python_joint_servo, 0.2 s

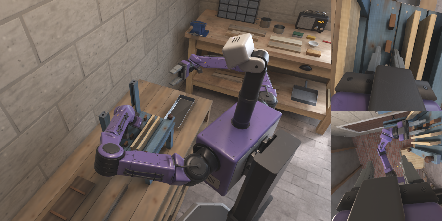R joints 94 58 80 90 26 -76 15, 528 -124 410, -9 100 0, 0 0 -100, 66. L joints 114 49 56 106 -51 -52 -13, 529 130 223, 16 -45 -88, -94 -35 0, 28. Torso joints 781. Base. Camera -212 657 1196, 51 -51 -69, -70 -71 0
right.servo_j([1.647, 1.020, 1.401, 1.569, 0.462, -1.324, 0.254])
right.gripper.move(0.066)
left.servo_j([1.997, 0.856, 0.970, 1.842, -0.887, -0.912, -0.235])
left.gripper.move(0.028)
torso.move(0.781)
base.move(0.000, 0.000, 0.000)

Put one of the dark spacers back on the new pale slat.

left.servo_j([1.993, 0.852, 0.966, 1.843, -0.897, -0.899, -0.234])
